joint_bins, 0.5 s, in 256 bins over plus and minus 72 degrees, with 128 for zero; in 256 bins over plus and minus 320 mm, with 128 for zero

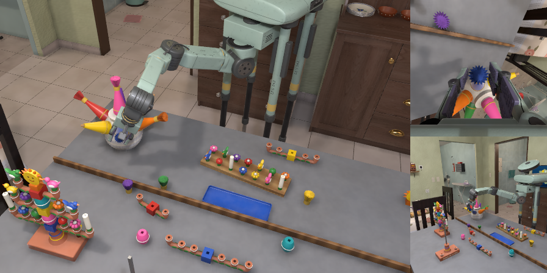R joints 27 111 -97 61 -95 106 -2, 875 -67 197, 6 -47 -88, 50 -75 44, 43. Torso joints 615. Base. Camera 1464 776 1085, -59 -46 -66, -63 78 3

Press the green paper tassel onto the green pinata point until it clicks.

126 130 129 127 129 130 128 105 128 128 128 128
